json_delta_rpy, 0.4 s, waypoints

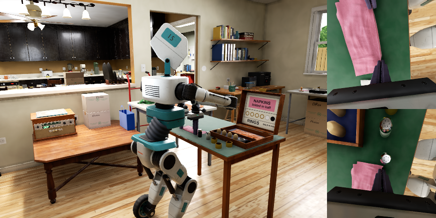R 314 -38 16, 0 0 -100, -99 12 0, 3. L 335 150 13, 0 0 -100, -99 12 0, 2. Base. Camera -903 -1199 578, 60 77 -21, 79 -62 -2

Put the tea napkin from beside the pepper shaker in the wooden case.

{"right": {"position": {"x": 4.1, "y": -0.5, "z": 12.1}, "rotation": {"roll": -0.3, "pitch": 0.3, "yaw": 0.2}, "grip": 0.00}, "left": {"position": {"x": 5.4, "y": 0.2, "z": 15.4}, "rotation": {"roll": -0.2, "pitch": 0.3, "yaw": 0.6}}}
